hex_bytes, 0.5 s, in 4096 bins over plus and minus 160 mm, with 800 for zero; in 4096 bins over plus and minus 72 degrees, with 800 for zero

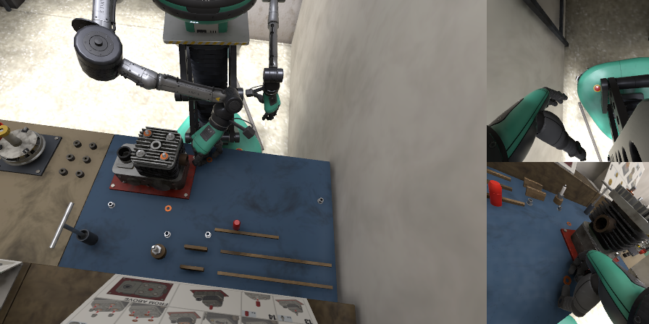R -65 746 416, 3 100 -4, -78 0 -62, 13, tips 17 27 106, 17 66 107, 6 44 74, -10 40 66, -21 39 59. L 126 886 774, -30 76 58, -47 -65 60, 96, tips 15 12 123, 21 -106 124, 4 -106 125, -13 -107 122, -28 -104 102. Base. Camera 1522, 5 87 48, 100 -6 0

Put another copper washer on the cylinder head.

800801825800800800F398018417FF8087AF7FE800800800800800800800800800800800800800800800000800800800800800800800800800800800800800800800800800800
